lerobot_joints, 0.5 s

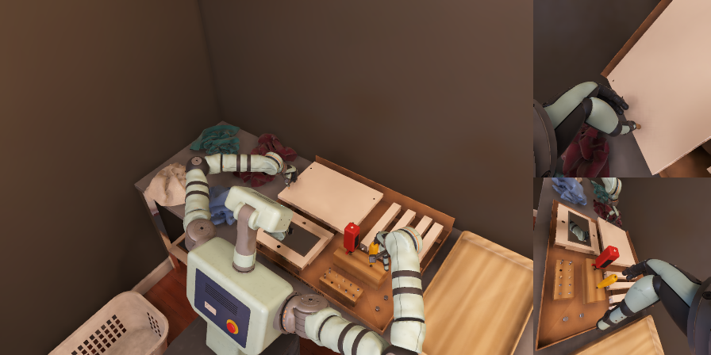R joints 85 123 -35 121 160 -83 13, 399 -301 302, 0 0 -100, 71 71 0, 81, tips 13 -10 103, 18 89 104, 3 90 105. L joints 102 76 -82 102 87 -69 78, 640 252 97, 0 0 -100, -100 -1 0, 22, tips 12 -22 104, 17 -57 105, 3 -57 105. Torso joints 110. Base. Camera -332 -604 1373, 50 52 -69, 65 -75 -9
{"right_j1.pos": 85.5, "right_j2.pos": 122.8, "right_j3.pos": -35.2, "right_j4.pos": 120.8, "right_j5.pos": 159.7, "right_j6.pos": -83.2, "right_j7.pos": 12.6, "right_grip.pos": 100, "right_thumb_x.pos": 12.7, "right_thumb_y.pos": -10.5, "right_thumb_z.pos": 103.3, "right_index_x.pos": 17.8, "right_index_y.pos": 89.1, "right_index_z.pos": 104.2, "right_middle_x.pos": 3.4, "right_middle_y.pos": 89.7, "right_middle_z.pos": 105.2, "left_j1.pos": 101.9, "left_j2.pos": 76.3, "left_j3.pos": -81.8, "left_j4.pos": 101.8, "left_j5.pos": 86.8, "left_j6.pos": -69.3, "left_j7.pos": 77.5, "left_grip.pos": 28, "left_thumb_x.pos": 12.0, "left_thumb_y.pos": -21.6, "left_thumb_z.pos": 104.5, "left_index_x.pos": 17.3, "left_index_y.pos": -56.8, "left_index_z.pos": 105.4, "left_middle_x.pos": 3.2, "left_middle_y.pos": -56.7, "left_middle_z.pos": 105.1, "t1.pos": 110.4, "forward.pos": 0.0, "left.pos": 0.0, "turn_left.pos": 0.0}

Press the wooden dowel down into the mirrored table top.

{"right_j1.pos": 85.4, "right_j2.pos": 122.4, "right_j3.pos": -34.7, "right_j4.pos": 120.5, "right_j5.pos": 159.7, "right_j6.pos": -83.6, "right_j7.pos": 13.1, "right_grip.pos": 100, "right_thumb_x.pos": 12.6, "right_thumb_y.pos": -10.3, "right_thumb_z.pos": 103.3, "right_index_x.pos": 17.8, "right_index_y.pos": 89.0, "right_index_z.pos": 104.3, "right_middle_x.pos": 3.4, "right_middle_y.pos": 89.6, "right_middle_z.pos": 105.3, "left_j1.pos": 101.2, "left_j2.pos": 76.2, "left_j3.pos": -82.0, "left_j4.pos": 101.9, "left_j5.pos": 85.4, "left_j6.pos": -68.5, "left_j7.pos": 77.9, "left_grip.pos": 27, "left_thumb_x.pos": 14.2, "left_thumb_y.pos": -22.5, "left_thumb_z.pos": 104.6, "left_index_x.pos": 17.3, "left_index_y.pos": -56.7, "left_index_z.pos": 105.4, "left_middle_x.pos": 3.0, "left_middle_y.pos": -56.5, "left_middle_z.pos": 105.2, "t1.pos": 109.7, "forward.pos": 0.1, "left.pos": 0.0, "turn_left.pos": 0.0}
